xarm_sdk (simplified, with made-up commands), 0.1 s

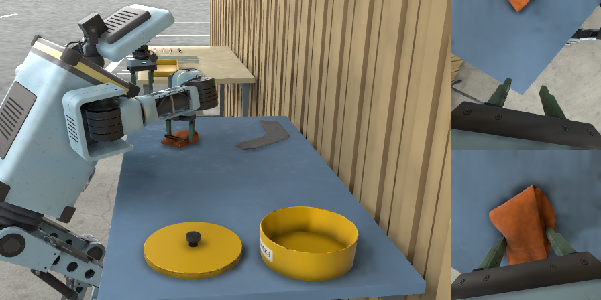R 499 83 19, 0 0 -100, 59 -81 0, 80. L 467 329 165, 0 0 -100, -100 8 0, 59. Base. Camera -413 -1537 642, 54 77 -34, 82 -57 1
right.set_servo_cartesian([498.6, 83.3, 18.5, -179.9, 0.3, 36.3])
right.set_gripper_position(622)
left.set_servo_cartesian([466.8, 329.0, 164.7, 180.0, 0.1, -94.6])
left.set_gripper_position(454)
base.move(0.0, 0.0, 0.0)

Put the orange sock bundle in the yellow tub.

right.set_servo_cartesian([498.5, 83.3, 15.6, -179.9, 0.3, 36.3])
left.set_servo_cartesian([466.9, 329.1, 164.6, 180.0, 0.1, -94.6])
